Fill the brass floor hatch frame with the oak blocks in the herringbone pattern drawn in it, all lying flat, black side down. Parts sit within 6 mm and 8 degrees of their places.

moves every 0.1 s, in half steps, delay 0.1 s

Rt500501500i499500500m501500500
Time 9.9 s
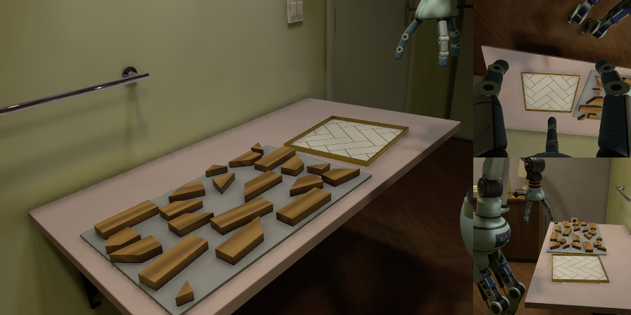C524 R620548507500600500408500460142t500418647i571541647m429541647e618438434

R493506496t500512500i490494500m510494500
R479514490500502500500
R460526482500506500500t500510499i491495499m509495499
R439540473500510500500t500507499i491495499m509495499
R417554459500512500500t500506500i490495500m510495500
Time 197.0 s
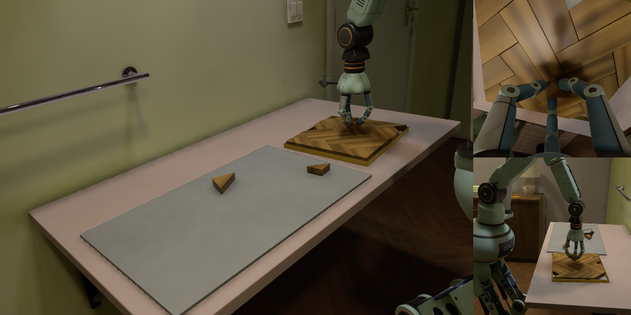C524 R583598539499600500582501557023t500482646i517510646m483510646e605463497

R617504519501526498500
R608508517500524497500
R595510514500522497500
R571510512501516498500
R552510509500512500500
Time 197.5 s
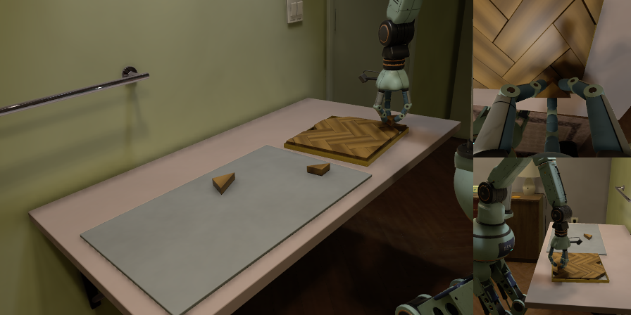C524 R612600544499600500593501537023t500482646i517510646m483510646e620462502

R533508504500508500500
R517504501501504498500
hold
R502500501
hold
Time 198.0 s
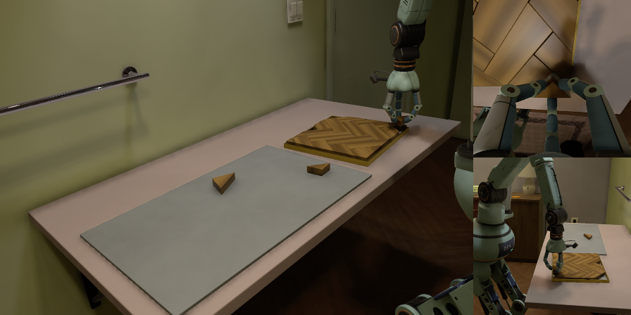C524 R618601545500600500594500533023t500482646i517510646m483510646e624462503

hold
R500510500498500499500
R501520498t500505498i494498498m505496498
R500518500
R499512502499500502500
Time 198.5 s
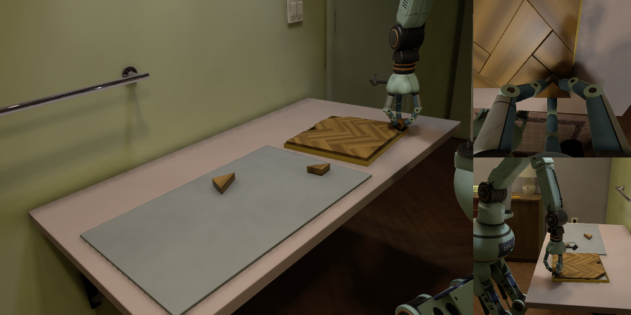C524 R619603545500600500594500533023t500482646i517510646m483510646e624464505

R496508502
R495506503
R496504502505500504500
R500502500508500509500
R503502497510500513500
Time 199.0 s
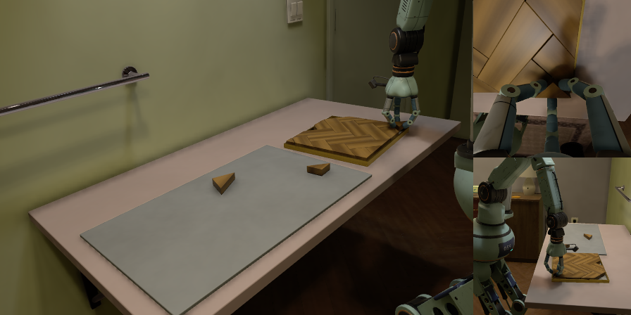C524 R618606545498600501594502533023t500482646i517511646m482510646e624466506

R504502495511500512500
R504502498508500509500
R503502500505500507500i495496497m507496497
hold
hold
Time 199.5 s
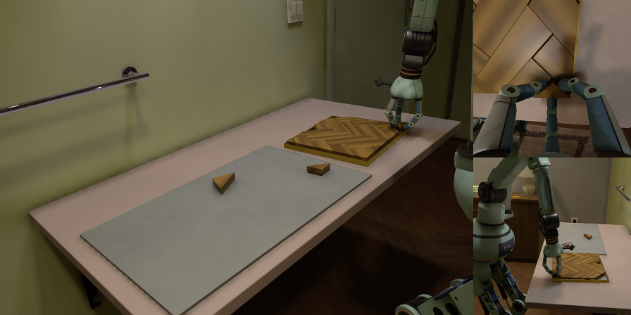C524 R618606545489599508594508533023t500482646i517510646m482510646e627464506

hold
Rt500502499i497499499m503498499
Rt500499500i499500500m500499500
Rt500498500i502501500m498501500
R500498500t500496500i504502500m497502500
R500488500t500489500i510506500m491506500
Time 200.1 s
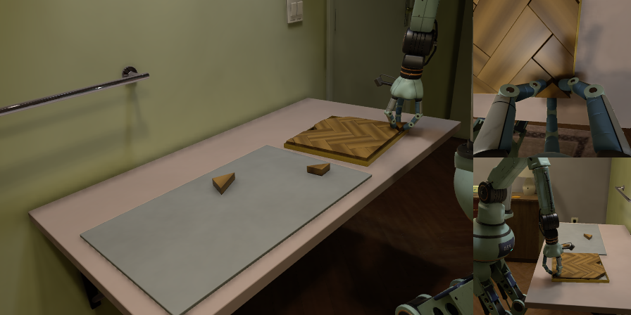C524 R618606545489599508594508533025t500480646i518511646m481510646e627464506

R500474497t500480500i517510500m484510500
R491460490
R478452482498498499500t500490500i509505500
R462456468498496499500
R443466453497494497500
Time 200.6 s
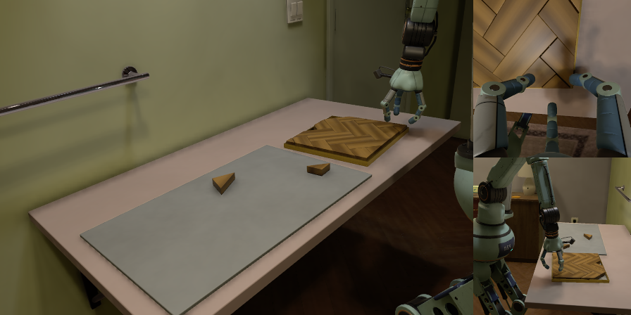C524 R616598543489599508594508534064t500460646i535520646m466520646e626458500

R423482439498492496500
R411496429498490496500
R405500424495488496500
R403500422495488496500
R405500424497490497500
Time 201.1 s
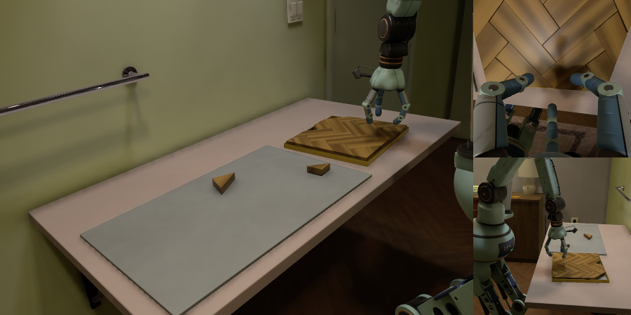C524 R596594526492600505591505541066t500459646i535521646m464521646e615452490

R405500424497490497500
R403504422497490497500
R403510422497490497500
R403514419495490496500
R405518421495490496500
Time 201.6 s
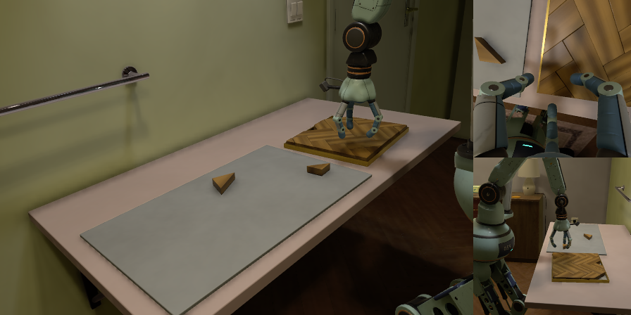C524 R570595505496600503586502550066t500459646i535521646m464521646e600453481

R414522431497492497500
R425524440498492499500
R443522453498494499500
R458520465498496499500
R474514478
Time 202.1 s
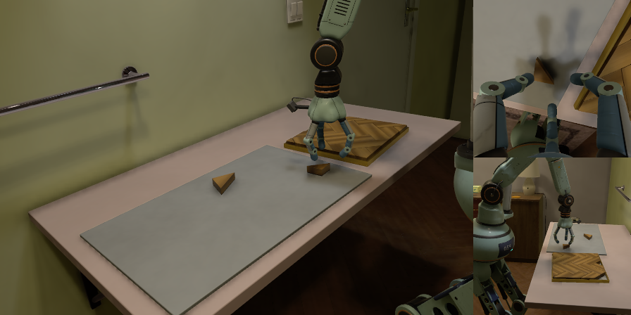C524 R549600487499600501582500557066t500459646i535521646m464521646e584459474

R486510488499498502500
hold
hold
R500500500
hold
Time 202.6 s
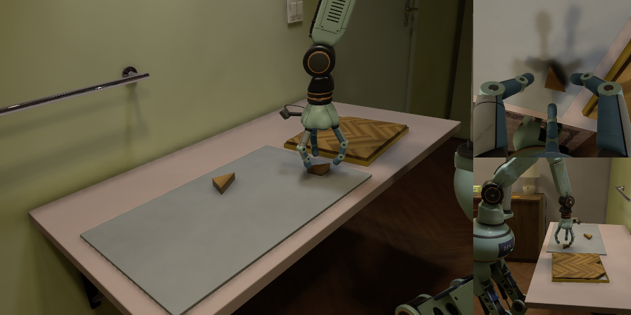C524 R545602484499600500581501558066t500459646i535521646m464521646e581461473

R500504500t500506500i496497500m505497500
R500518500t500512500i491494500m510494500
R502530501t500512500i491494500m510494500
R503526500t500512500i491495500m510494500
R500516500t500512500i491495500m510494500
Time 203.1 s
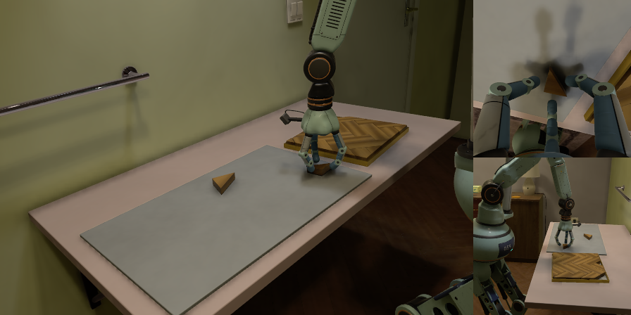C524 R545607484499600500581501558045t500471646i527515646m473515646e579464474

Rt500512500i491495500m510494500
R500502500t500510500i491495500m510494500
Rt500505500i490495500m504497500
Rt500501499i498499499m502499498
Rt500505497i495497496m507496496
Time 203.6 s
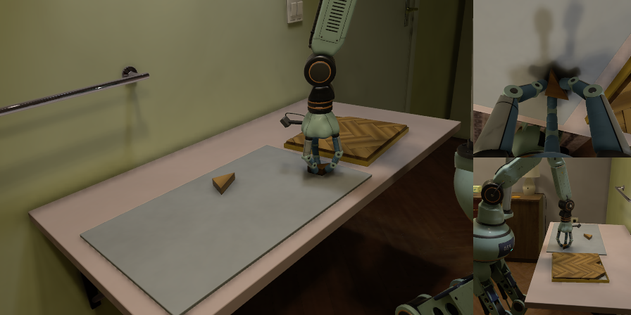C524 R545608484499600500581501558023t500483647i518511648m482510648e578465475

Ri494497496m508496496
R500498500t500503498i496498498m505498498
R500490500
R500480500
R501470506500498500500
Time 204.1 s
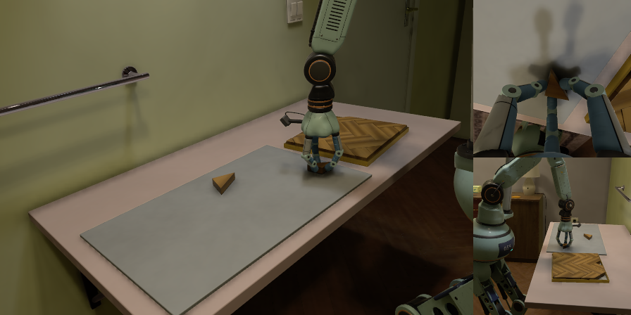C524 R545606484499600500581501558023t500483646i519511646m483510646e578464475

R501464514500496500500t500504499
R503466531500492500500i495497498
R505474551500486500500
R507488573498478499500m505497498
R507498592500472500500
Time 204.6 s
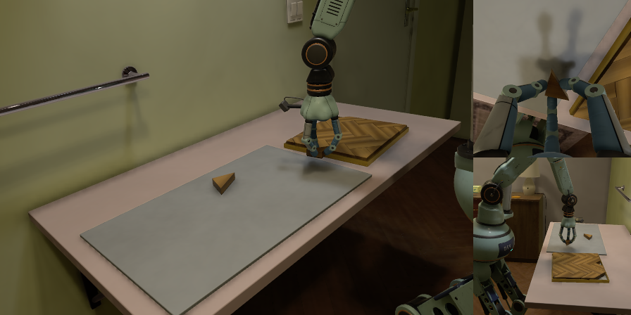C524 R546599490499600500577501563023t500483646i519511646m483510646e584460475

R510500607500468500500t500504498
R511500618500466500500m506497497
R513500622500464500500
R511502624503464500500i494496497
R511504624503464500500
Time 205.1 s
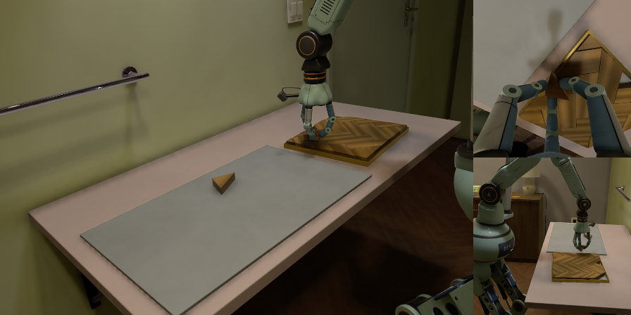C524 R549598523499600499553501585023t500483646i519511646m483510646e588466488

R511506618502464501500
R510508610502466501500t500505498
R509508596503472500500
R507508573501478498500
R505508554500484500500
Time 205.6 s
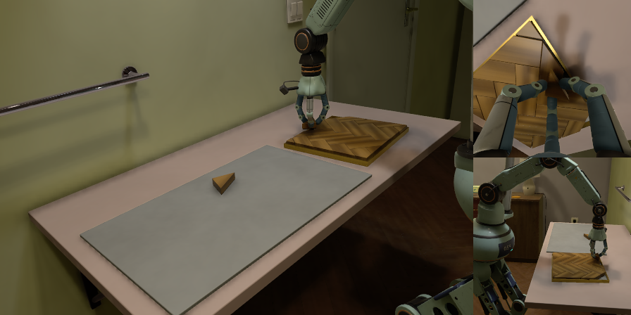C524 R551600552499600499526501597022t500483646i519510646m483510646e591478501

R503506534502490501500
R502504517502494501500
R501502506
hold
hold
R500510500497504500500
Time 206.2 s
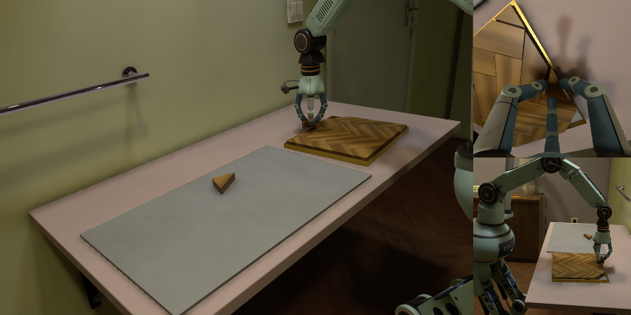C524 R552601559499600499519501598022t500483646i519510646m483510646e592483505

R503520500495506503500
R504520498496504502500
R504512498
R504506495
R504504495498500499500
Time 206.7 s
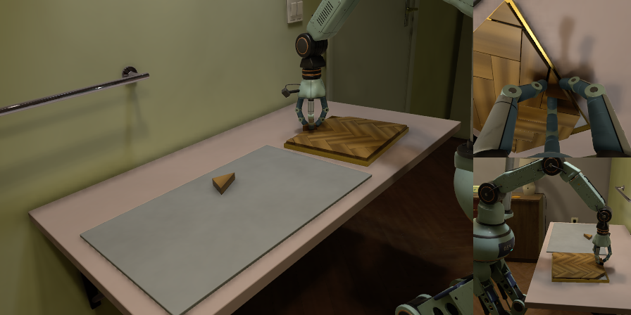C524 R552605558498600497521504598022t500483646i519510646m483510646e592486507

R501502498494502495500
R497502503489500488500
R495504506484500482500i493497497
R493504505481500479500
R496502505486500483500
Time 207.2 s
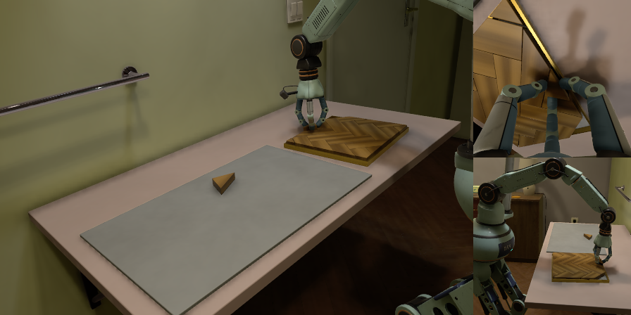C524 R553606558506599489522509597022t500483646i519510646m484509646e590492508

R499502502492500488500
hold
hold
hold
Rt500502499i496499499m503498499
Rt500499500i499500500m500499500
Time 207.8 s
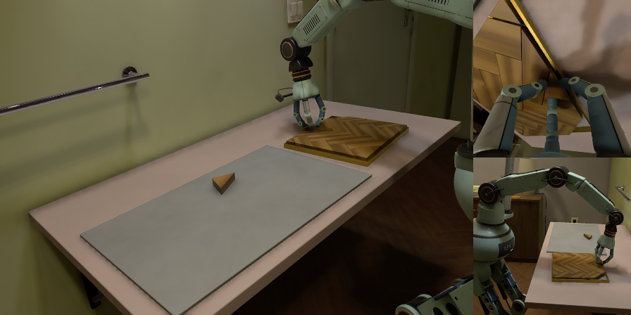C524 R552606558515597482523514596022t500483646i519510646m484510646e587500510

Rt500498500i502501500m498501500
R500500500t500497500i502501500m497502500
R500490500
R500476500t500497500m499501500
R501462498t500497500i498500500
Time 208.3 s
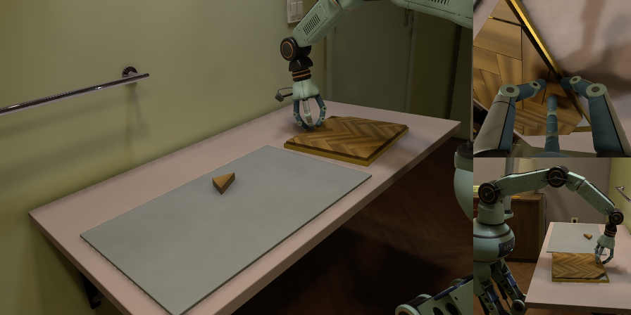C524 R552605558515597482523514596028t500480646i521512646m481511646e587500510

R501456498i499500500
R500470500m499500500
hold
hold
R500500500
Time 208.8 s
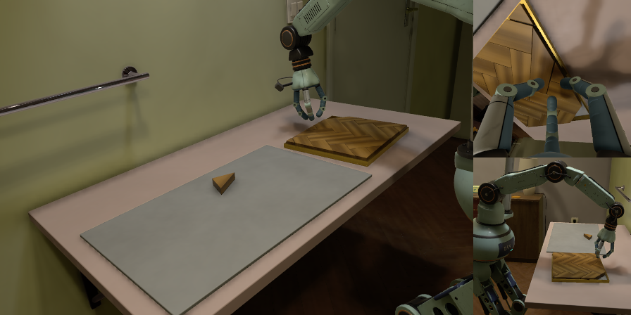C524 R552597558515597482523514596030t500477646i520512646m480511646e588494508

Rt500493500i505503500m494504500
R500496500t500481500i516509500m484510500
R498492496t500478500i519511500m481511500
R491488490500496500500i515509500
R481484479502490501500
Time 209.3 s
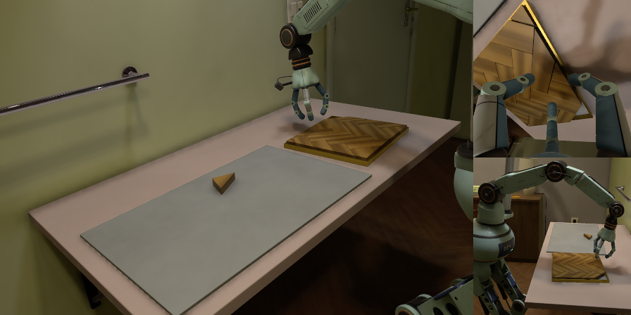C524 R552596558515597482523514596067t500457647i536520647m464521646e588494508

R467486462503480503500m497502500
R452488445503472503500
R435494425503464505500
R424498413503458505500
R419498407503454505500
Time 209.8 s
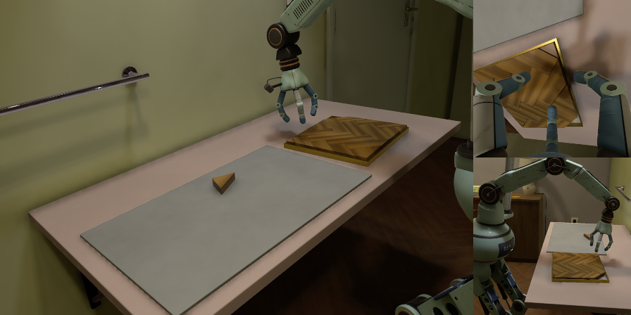C524 R542594546516598488502512599077t500453646i540523646m460523646e583486500

R417500405504452508500
R418500408502454510500
R420500408502454507500
R419500409501456508500
R419500407501456508500
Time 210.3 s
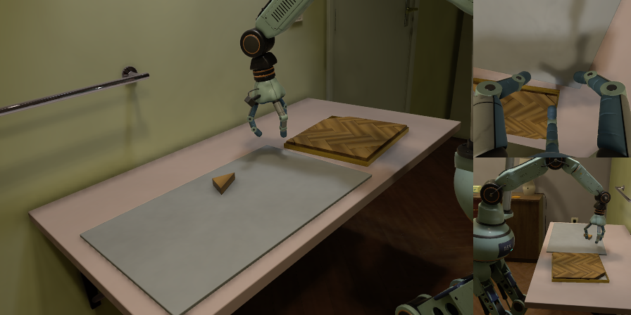C524 R518593518512599498455507589077t500453646i541524646m460523646e572481485

R419504407499454507500
R419510409498454509500
R419516409498454509500
R422518412498456509500
R430522418496460507500
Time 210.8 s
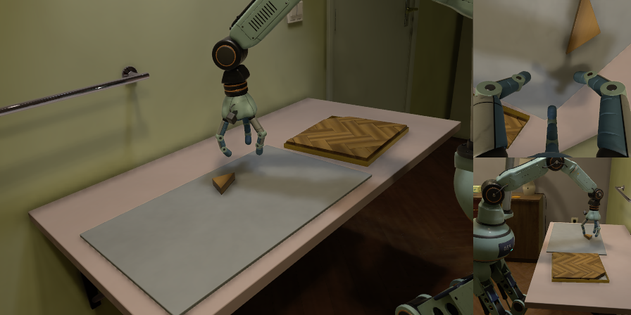C524 R495596493505600502422503562077t500453646i541524646m460523646e562484472

R437522429496464507500
R451522446498472506500
R465520461497480503500
R478514474497488503500
R487510487499492502500
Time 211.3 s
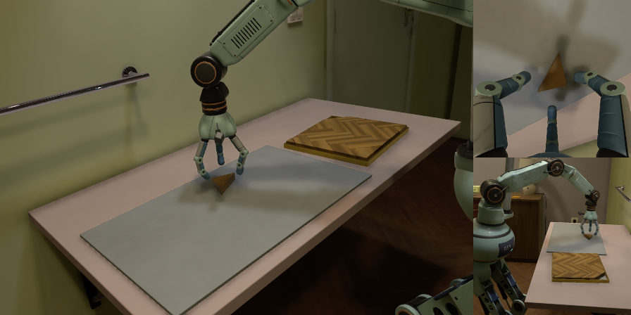C524 R482601477500600500408500539077t500453646i541524646m460523646e554493463

R495504496
hold
hold
R500518500t500512500i490494500m510494500
R500532500
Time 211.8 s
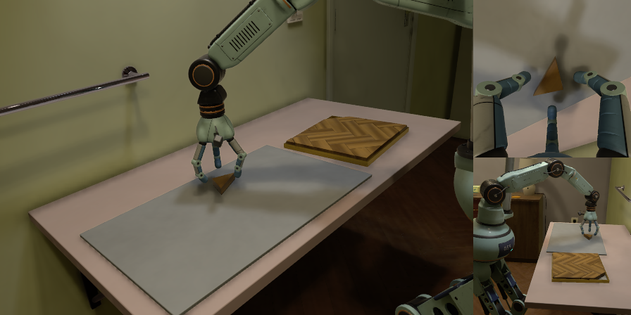C524 R481602476500600500407500537077t500454647i540523646m460523646e553494462

R500530500t500512500i490494500m510494500
R500514500t500512500i490494500m510494500
R502506501t500512500i490494500m510494500
Rt500512500i490494500m510494500
Rt500505500i490494500m510495500
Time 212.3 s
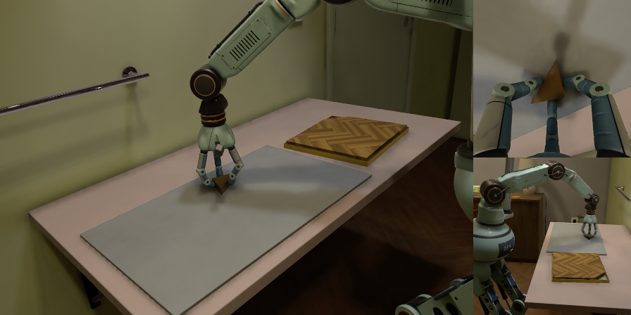C524 R481608476500600500407500537038t500475647i524514647m476514647e552498463

Rt500502499i498499499m503499499
Rt500506497i493496496m507496496
Rt500510495i489494493m511493493
R500498500t500510495i488493494m512492494
R500490500t500510496
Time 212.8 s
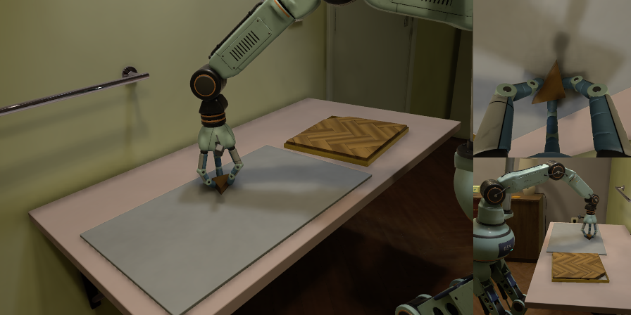C524 R481608476500600500407500537034t500476646i522513646m478513646e552498463

R500480500m511493495
R505468504500502500500
R509460510500504500500
R522464524500508500500
R535472539500512500500
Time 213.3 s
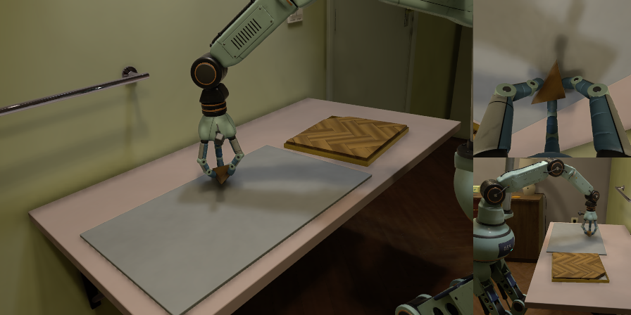C524 R482601477500600500408500538034t500476646i522513646m478513646e554493463

R551484558500516500500
R562494570498520499500
R573500584498524499500
R580500592501528498500
R584500596501528498500
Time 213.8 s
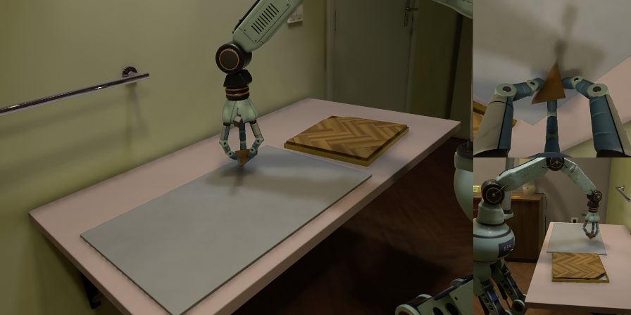C524 R498598496500600499416500555034t500476646i522513646m478513646e562484472

R584500593500528500500
R585500594500528500500
R584498596501528498500
R584500593501528498500
R583500595500528500500
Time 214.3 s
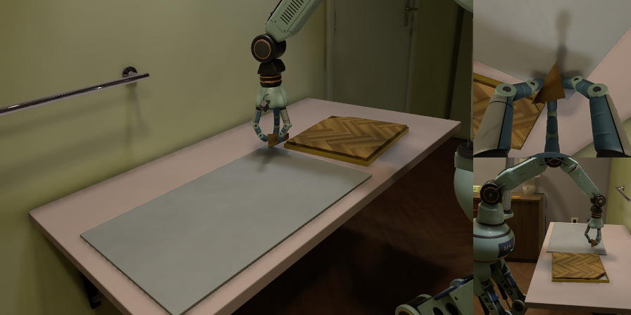C524 R521598522500600500434500575034t500476646i522513646m478513646e574478486

R583500595500528500500
R583500595501528498500
R584500593501528498500i490493496m511492495
R584500593500528500500
R584500596500528500500
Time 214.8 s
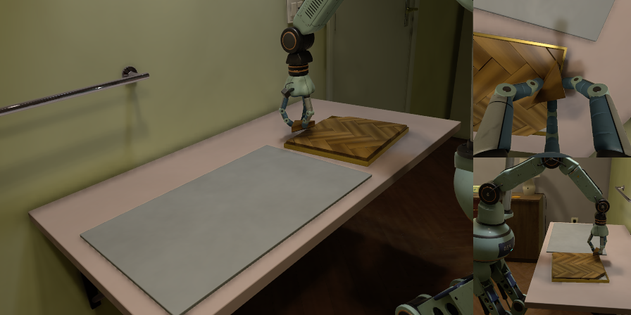C524 R543598548499600499456500590034t500476646i522513646m478513646e586478498

R584500596501528498500
R582504592501528498500
R581506591501526498500
R575508585501524498500
R564508574500522500500
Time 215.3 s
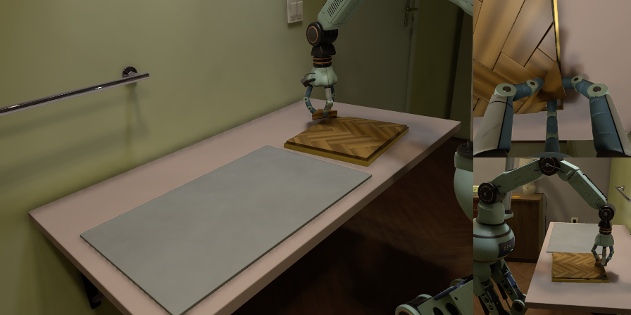C524 R563599571500600499478501597034t500476646i522513646m478513646e598485510

R551510558500518500500
R538510542503512500500
R522506526503506500500
R510504513500504500500
R503502505
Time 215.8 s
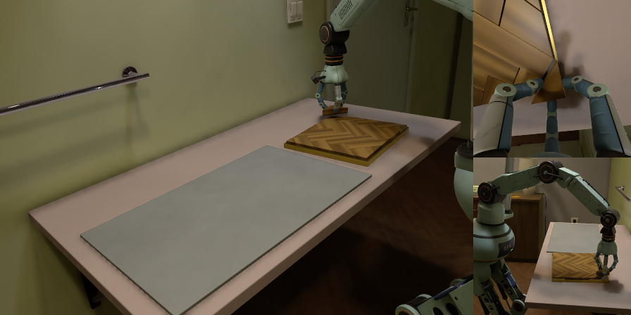C524 R576601586499600500492500600034t500476646i522513646m478513646e605493517

hold
hold
hold
R503506500499500502500
R506514499497498503500
R506516499
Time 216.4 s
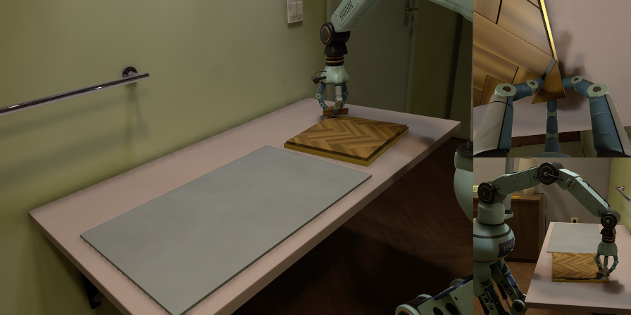C524 R577602586499600499493501600034t500476646i522513646m478513646e605495518

R501512498
R498510499
R500510497
R501508496
R499504494497500500500i490492496m510491495
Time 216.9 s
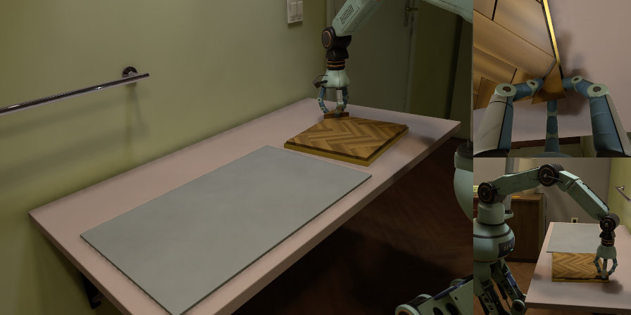C524 R577605586498600498492502600034t500476646i522513646m478513646e606497518

R498502499492500501500
R500504503486500498500
R501506506480500499500
R499506507477500499500
R499504504483500499500
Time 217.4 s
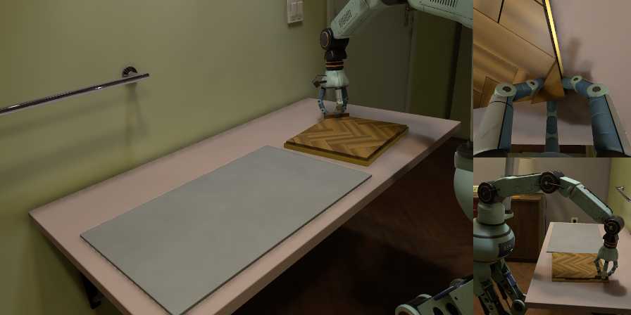C524 R577606585499599486492514599034t500476646i522512646m478512646e606504521

R502504501488500498500
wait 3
Rt500508497i493494497m508494497
Rt500503499i498498499m503498499
Rt500499500i501501500m499500500
R500498500t500497500i503501500m497501500
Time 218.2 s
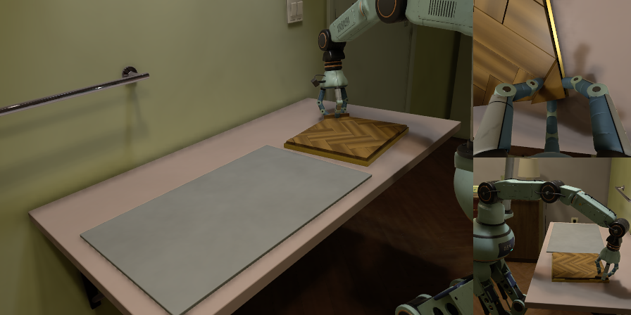C524 R577607586500598479492521597035t500475647i522513646m477512646e606515523

R500490500t500495500i504502500m496502500
R500480497t500483500i514508500m485509500
R501466493t500473500i523514500m477514500
R503452487503496500500t500467500i529517500m470518500
R506440477504494501500t500465500i532519500m468519500
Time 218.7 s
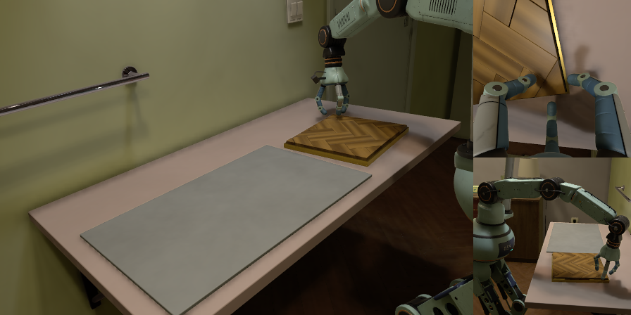C524 R577603585500598479492521597068t500457647i536520647m463521647e606511522

R509436461506490499500t500472499m476514499
R515438442508486499500t500487500i515509499m486508499
R519444424513482500500t500493499
R522458417514480502500
R523472415513478500500
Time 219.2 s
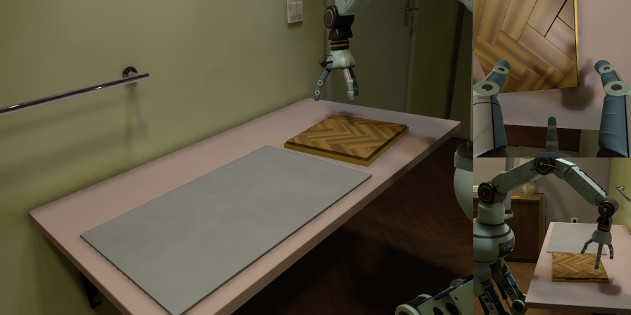C524 R580587573501599487481513597142t500420647i571541647m429541647e608480512

R520488423510482500500t500501500
R517496433509484502500t500501500
R514500449506488502500
R511500462504490501500
R506500477503494500500
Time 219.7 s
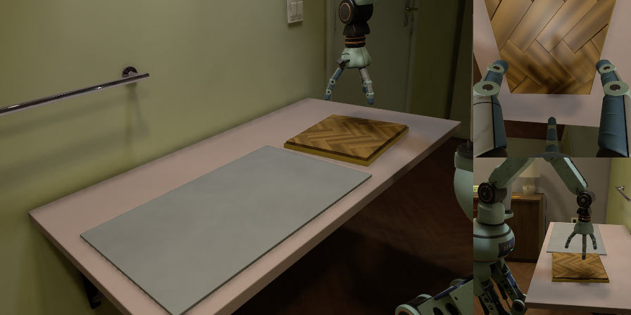C524 R586583554500600499466501594142t500418647i571541647m429541647e611461498

R503500487
hold
hold
hold
hold
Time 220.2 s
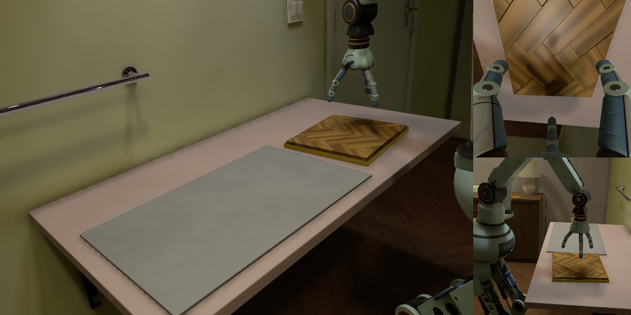C524 R587583551500600500463500593142t500418646i571541647m429541647e611459496

hold
hold
hold
hold
hold
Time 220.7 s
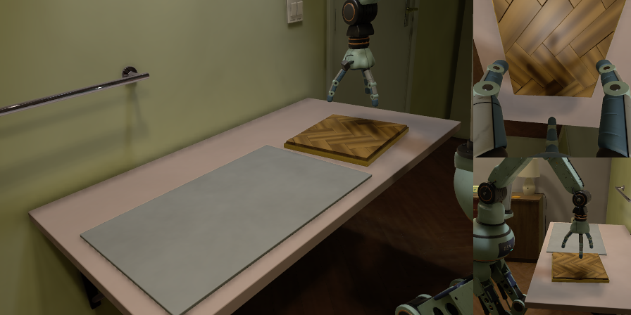C524 R587583551500600500463500593142t500418646i571541647m429541647e611459496

done
